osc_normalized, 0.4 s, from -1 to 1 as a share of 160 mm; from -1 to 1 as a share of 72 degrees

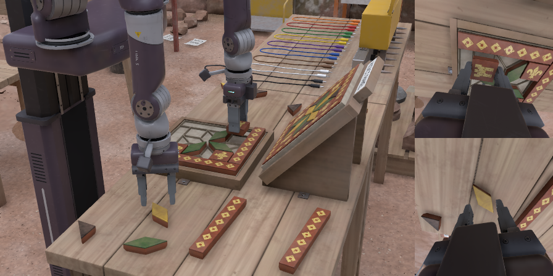R 339 -308 57, 0 0 -100, 89 45 0, 50. L 384 62 76, -1 1 -100, 1 -100 -1, 48. Base. Camera 847 -1184 711, -36 81 -45, 92 39 -3

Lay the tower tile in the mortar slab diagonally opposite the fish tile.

[0.000, 0.006, -0.050, 0.000, 0.000, 0.000, -0.05, 0.002, 0.006, -0.038, -0.001, -0.004, 0.000, 0.19, 0.000, 0.000, 0.000]
